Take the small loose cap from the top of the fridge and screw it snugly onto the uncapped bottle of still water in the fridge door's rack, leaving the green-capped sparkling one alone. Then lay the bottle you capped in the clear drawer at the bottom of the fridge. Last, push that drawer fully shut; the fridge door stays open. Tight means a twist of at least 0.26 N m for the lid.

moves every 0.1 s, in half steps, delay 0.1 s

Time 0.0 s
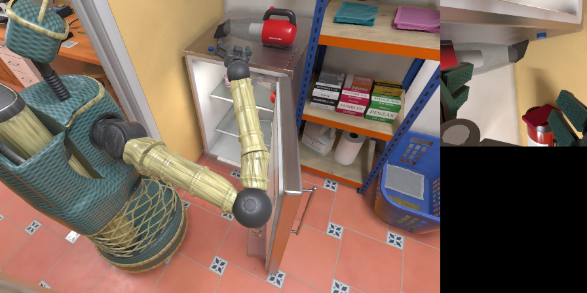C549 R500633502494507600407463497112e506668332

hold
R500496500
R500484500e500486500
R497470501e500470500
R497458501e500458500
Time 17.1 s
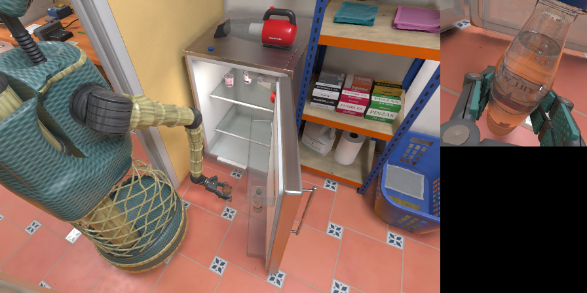C549 R478863459583549474470500405059e441715486

hold
R500498500
hold
hold
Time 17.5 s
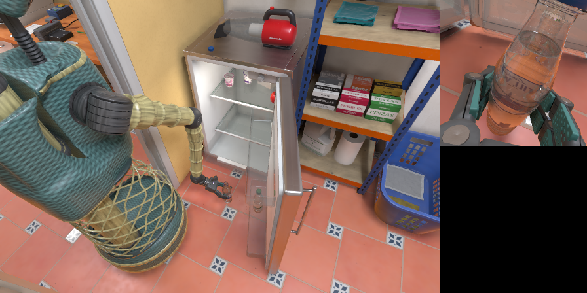C549 R478863459583550474470500405059e441715486

hold
R500500500500500500521
hold
hold
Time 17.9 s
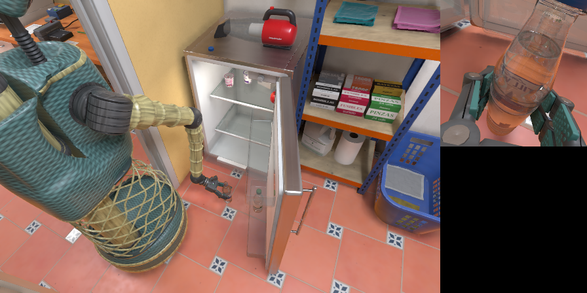C549 R478863459583550474470500405080e441715486

hold
R499498502
R497490501
R496478500
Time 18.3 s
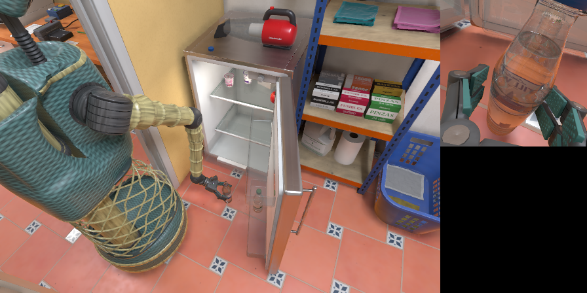C549 R478862460583550474470500404080e441714487

R492458503
R487438506500500500503
R482418508
R478402506498500499504
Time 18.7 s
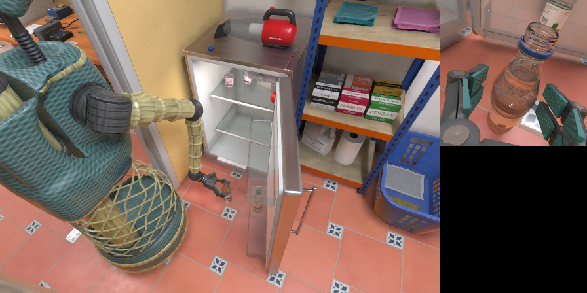C549 R475850461583550475471501404083e444703496

R480394507
R484392509499502502500e510406556
R489390513
R494390515499500504500
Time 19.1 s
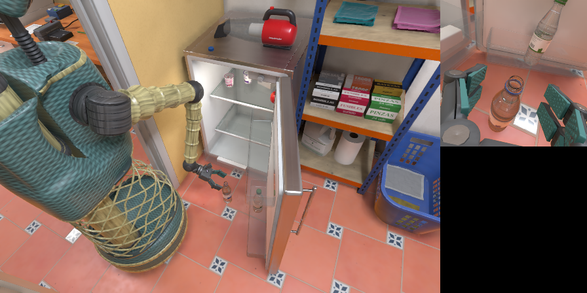C549 R471826463582552475471500404085e447682508

R502392516498500506500
R507392520497502507500
R509392521498502510500
R509392521498500510500
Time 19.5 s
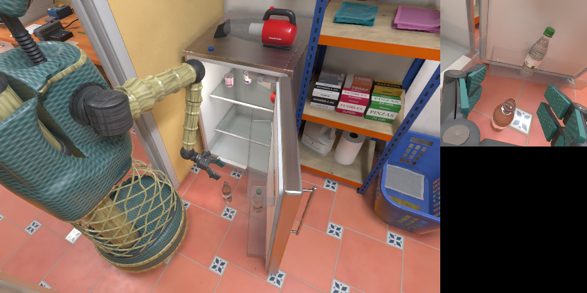C549 R472800467578558475471497404085e453657514

R511392521499500508500
R511392521498500510500
R511392521498500510500
R511392521498500510500
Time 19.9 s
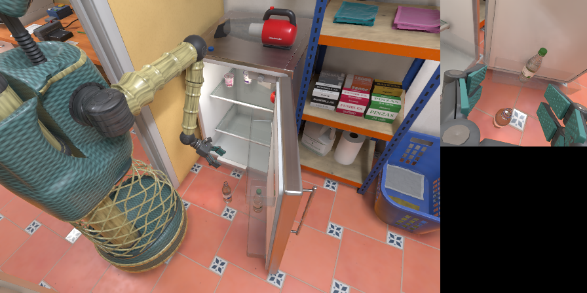C549 R474779471574563475472495404085e458629516

R511392521498502510500
R511394521500502511500e508364480
R511394521500500511500e505366472
R509392521498500510500e504368463
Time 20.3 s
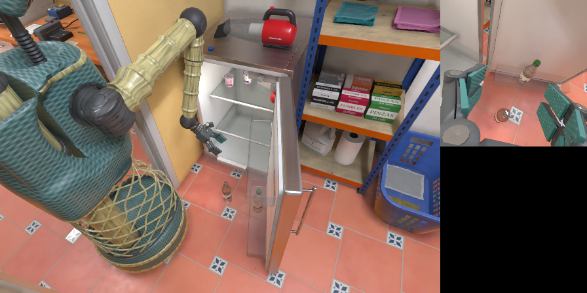C549 R476756476568569475473492404085e461600511

R509394521498500510500e503368454
R511394521498500510500e500370446
R511394521498500510500
R509394521498500510500
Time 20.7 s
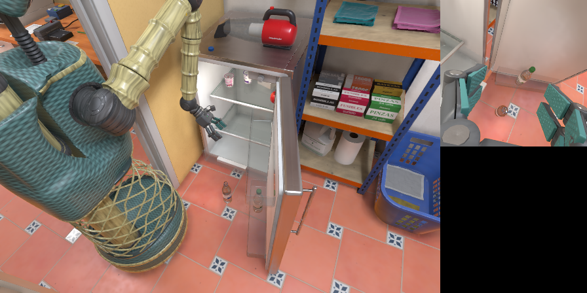C549 R478732481562574475474489404085e461571499

R509394521500500511500
R510394523501502509500
R509394521498502510500
R509394521498500510500
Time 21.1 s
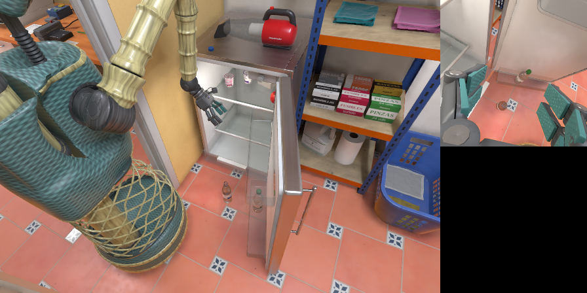C549 R480709485556579474474487404085e458545481

R509394521500500511500
R509394521498500510500
R510394523498500510500
R509394527500498511500
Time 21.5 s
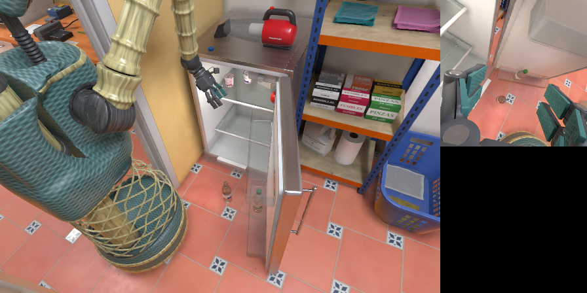C549 R482685490550583474476485404085e458527457

R508396529500496511500
R507398533500494511500
R503400542501492513500
R501404548503488514500
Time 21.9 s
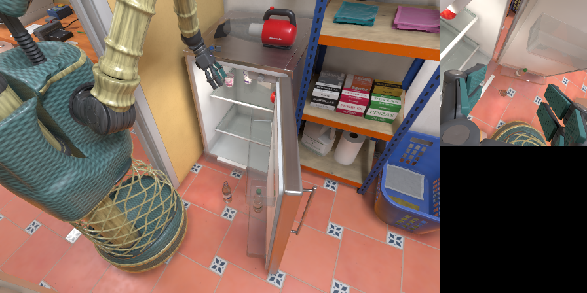C549 R483663498543588478483484403085e461519434

R499410558506482513500e517494434
R495418569508478514497e520502450
R491432578508474514500e528512468
R488452581509470514496e533518483
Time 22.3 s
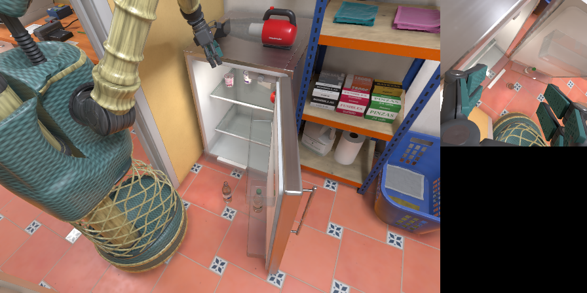C549 R482644512536593489500488401082e466519422

R485472582512466513500
R481486581515466512500
R479496580515466510500
R480500578515466510496
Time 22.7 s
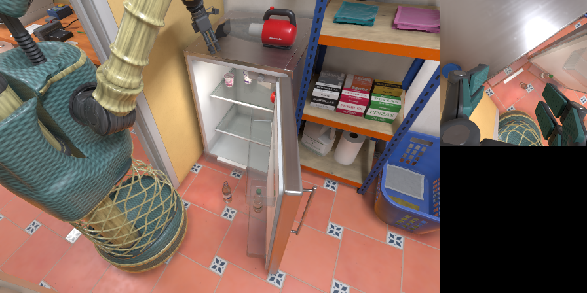C549 R478640529528596506526498403080e474525422

R480502578513466510500
R479502576513468510500e536534523
R482502568513472510500e531532519
R485502554512476509500
